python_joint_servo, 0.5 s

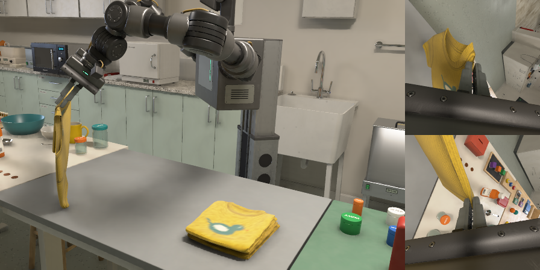R joints 126 0 -121 92 -59 -5 -89, 655 -34 1122, 64 0 -77, 77 0 64, 4. L joints 115 56 -103 98 -66 -12 41, 655 412 1121, 64 0 -77, 77 0 64, 4. Torso joints 732. Base. Camera 542 1487 1318, -25 -93 -27, -97 25 3
right.servo_j([2.196, 0.005, -2.105, 1.600, -1.036, -0.089, -1.551])
right.gripper.move(0.004)
left.servo_j([2.012, 0.970, -1.797, 1.716, -1.155, -0.206, 0.721])
left.gripper.move(0.004)
torso.move(0.732)
base.move(0.000, 0.000, 0.000)

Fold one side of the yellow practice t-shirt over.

right.servo_j([2.181, 0.008, -2.076, 1.829, -1.089, -0.182, -1.349])
right.gripper.move(0.006)
left.servo_j([1.983, 1.088, -1.792, 1.961, -1.191, -0.282, 0.834])
left.gripper.move(0.006)
